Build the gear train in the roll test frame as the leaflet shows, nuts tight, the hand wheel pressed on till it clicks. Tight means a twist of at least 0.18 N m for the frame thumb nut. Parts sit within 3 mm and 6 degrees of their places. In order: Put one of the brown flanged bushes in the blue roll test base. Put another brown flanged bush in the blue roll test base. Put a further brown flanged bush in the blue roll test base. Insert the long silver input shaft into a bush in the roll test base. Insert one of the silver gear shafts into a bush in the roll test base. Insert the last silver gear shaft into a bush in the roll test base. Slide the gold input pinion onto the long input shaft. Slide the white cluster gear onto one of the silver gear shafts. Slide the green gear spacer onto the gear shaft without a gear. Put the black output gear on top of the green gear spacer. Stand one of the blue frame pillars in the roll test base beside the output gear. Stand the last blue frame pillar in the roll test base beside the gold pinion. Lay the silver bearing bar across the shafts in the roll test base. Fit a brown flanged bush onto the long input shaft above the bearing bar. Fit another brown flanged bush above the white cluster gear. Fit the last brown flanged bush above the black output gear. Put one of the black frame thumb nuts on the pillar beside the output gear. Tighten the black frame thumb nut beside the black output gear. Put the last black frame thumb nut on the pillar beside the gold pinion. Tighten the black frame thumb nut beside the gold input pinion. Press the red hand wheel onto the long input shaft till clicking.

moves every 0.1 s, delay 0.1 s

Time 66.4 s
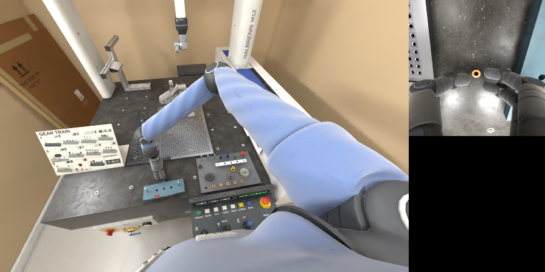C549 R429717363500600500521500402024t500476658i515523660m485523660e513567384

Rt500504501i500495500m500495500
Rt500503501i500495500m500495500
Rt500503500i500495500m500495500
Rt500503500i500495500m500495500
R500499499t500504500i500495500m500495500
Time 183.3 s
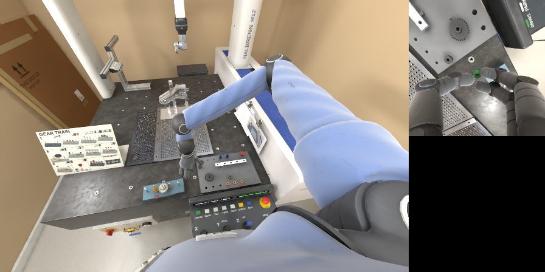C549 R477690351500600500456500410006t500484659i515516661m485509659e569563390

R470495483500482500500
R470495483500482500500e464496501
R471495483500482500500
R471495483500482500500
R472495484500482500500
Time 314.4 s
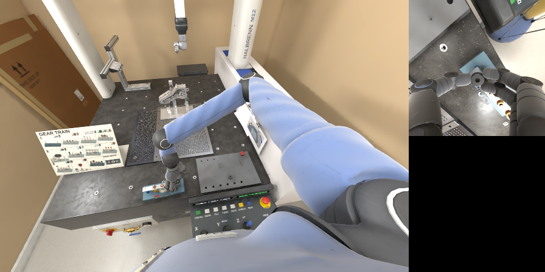C549 R461700339500600500459500409020t500478658i515520660m485519659e548579388

R498499499500450500500t500500499
R499499499500451500500t500501499
R499499498500451500500m500501500
R499499498501452500500t500500501e494487502
R499499498501451500500
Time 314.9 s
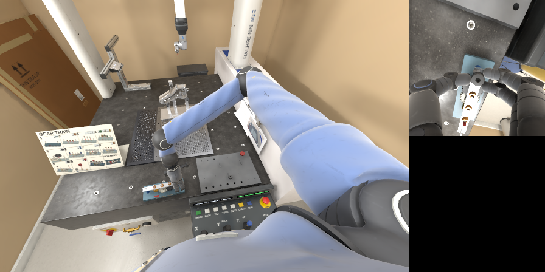C549 R460701339500600500548500412021t500478657i515521660m485520659e545573389

R498498498500451500500t500500501
R499498498500452500500t500504499i500497499m500498499e495486501
R499499499500461500500t500501500i500499500m500500501
R500499499500495500500t500504498i500497499m500497499
R500499500500530500500t500506497i500495498m500495498
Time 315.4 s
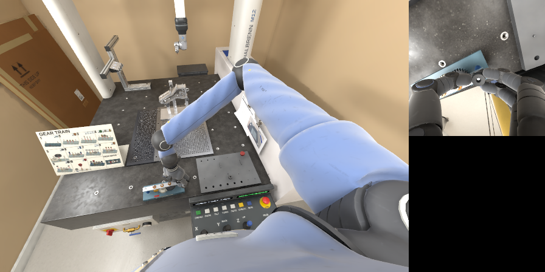C548 R460700339500600500596500471019t500479658i515520660m485520660e540566390

R500499500500547500500i500494498
R500499499500549500500t500507497i500494497m500495498e509512499
R500499499500549500500t500506498i500495498m500496499
R500499498500549500500
R500499498500549500500t500504499i500496499m500498500e510512499
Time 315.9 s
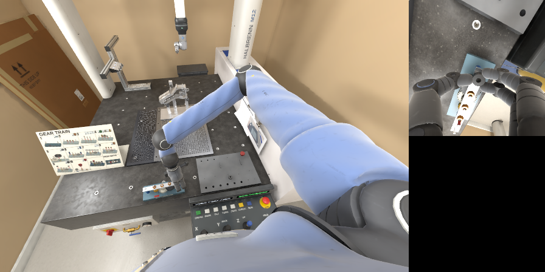C549 R460701340500600500541500409014t500481657i515519659m485517658e544572389

R500499498500549500500t500503499i500497499m500499500
R500499497500549500500t500502499i500498499m500500501
R500499497500548500500t500501500i500499500m500499500
R500499497500548500500t500500499i500501500m500500499e506510498
R499499497500524500500t500499500i500502500m500502500
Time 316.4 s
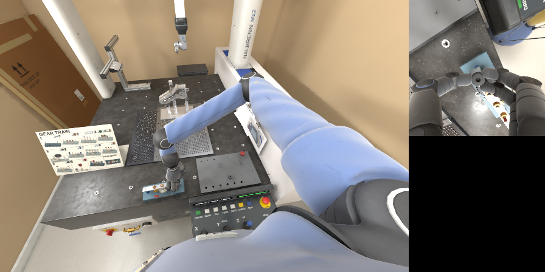C549 R461700340500600500454500411016t500480658i515519660m485517659e548579388

R499499497500485499500t500498500i500503500m500503500
R499499498501459499500t500499500
R498499499501451500500i500501500
R498499499500450500500t500500499e497488502
R498499499500451500500
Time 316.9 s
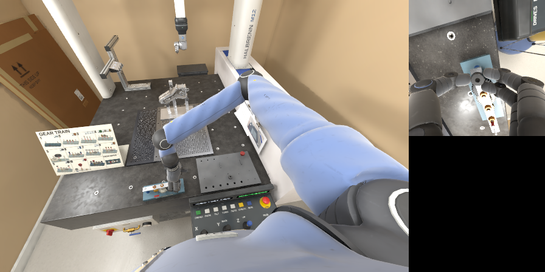C548 R460700340500600500495500400021t500477658i515521660m485520659e547577389

R498499499500451500500
R499499498500451500500m500501500e495487502
R499499498500451500500t500500501
R499498498500452500500t500501501m500500501
R499499498500452500500t500505499i500496499m500497499e494486501
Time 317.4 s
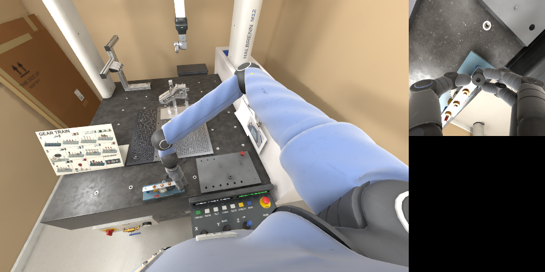C549 R460700339500600500576500435021t500478658i515521660m485520659e542570390

R499499498500461500500t500501500i500499500m500500501
R499499499500495500500t500503499i500497499m500498499
R500498499500530500500t500506497i500495498m500496498
R500499500500546500500
R500499499500549500500t500506497i500494497m500495498e510513499
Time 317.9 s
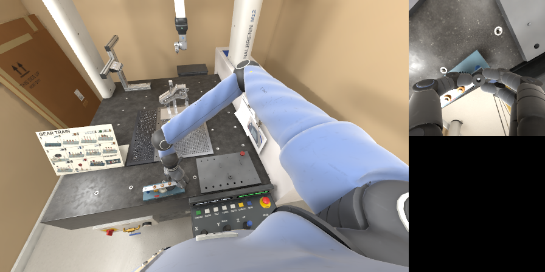C548 R460700339500600500583500444016t500481658i515520659m485518659e542568390

R500498499501550500500i500495498m500497500
R500499498501549500500t500505498
R500499498500549500500t500504499i500496499m500499500e509514498
R500499498500549500500t500503499i500497499
R500499497500549500500i500498499
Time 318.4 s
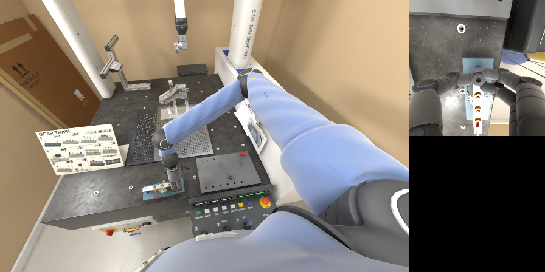C549 R460700340500600500506500400015t500481658i515519660m485517659e546575389

R500499497500549500500t500501499i500499499e508511498
R500499497500548500500t500500499i500501500m500501500
R499499497500523500500t500499500i500502500m500502500
R499499498500485500500t500498500i500503500m500503500
R498499498501459500500
